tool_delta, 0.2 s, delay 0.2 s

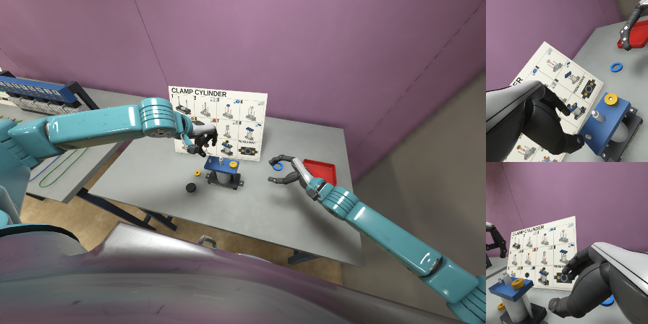R 104 480 308, -84 50 23, 15 -19 97, 46, tips 15 16 124, 21 77 125, 4 77 125. L -118 427 365, 0 100 0, -52 0 -86, 25, tips 15 -19 124, 15 -74 125, 7 -43 74. Base. Head 14 54. Camera 635, 0 81 58, 100 0 0

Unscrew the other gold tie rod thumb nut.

R500500500500500500499t500500500i500500500m500500501 L577475527500500531501t500500500i500500500m500500500
